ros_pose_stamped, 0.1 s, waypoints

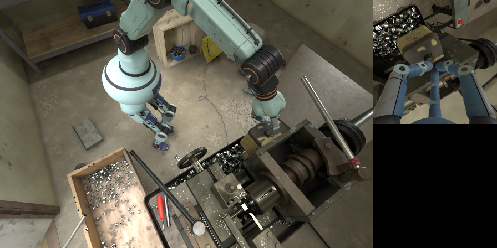R 606 -290 1110, 46 -5 -89, 88 -12 46, 8, tips 0 -14 144, 10 6 143, -10 6 143. Camera 391 -647 1658, -11 45 -88, 97 24 0
pose: {position: {x: 0.6062, y: -0.2901, z: 1.1102}, orientation: {x: 0.730, y: 0.641, z: 0.161, w: 0.174}}
gripper: {position: 0.0085}
thumb: {thumb_x: 0.0000, thumb_y: -0.0139, thumb_z: 0.1437}
index: {index_x: 0.0095, index_y: 0.0056, index_z: 0.1428}
middle: {middle_x: -0.0102, middle_y: 0.0059, middle_z: 0.1430}

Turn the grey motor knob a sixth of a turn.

pose: {position: {x: 0.6086, y: -0.2999, z: 1.0902}, orientation: {x: 0.731, y: 0.640, z: 0.159, w: 0.174}}
gripper: {position: 0.0100}
thumb: {thumb_x: 0.0000, thumb_y: -0.0189, thumb_z: 0.1457}
index: {index_x: 0.0155, index_y: 0.0086, index_z: 0.1458}
middle: {middle_x: -0.0152, middle_y: 0.0089, middle_z: 0.1460}
